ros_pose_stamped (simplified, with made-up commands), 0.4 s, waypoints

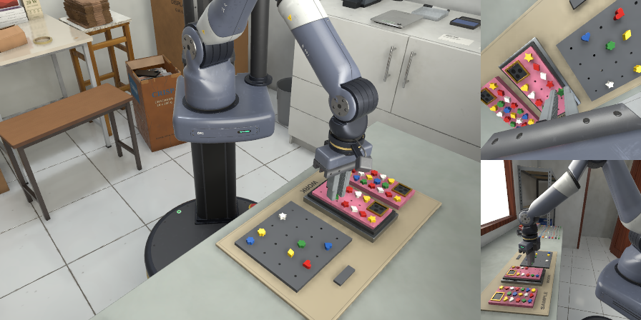R 465 263 893, 0 -1 -100, 39 -92 1, 14. Base. Camera 1116 5 1470, -80 6 -59, 8 100 -1
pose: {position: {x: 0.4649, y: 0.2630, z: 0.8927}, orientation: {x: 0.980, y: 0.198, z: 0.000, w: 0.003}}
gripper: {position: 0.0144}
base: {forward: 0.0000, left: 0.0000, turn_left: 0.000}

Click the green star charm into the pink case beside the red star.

pose: {position: {x: 0.4534, y: 0.2729, z: 0.8899}, orientation: {x: 0.982, y: 0.190, z: 0.002, w: -0.001}}
gripper: {position: 0.0001}
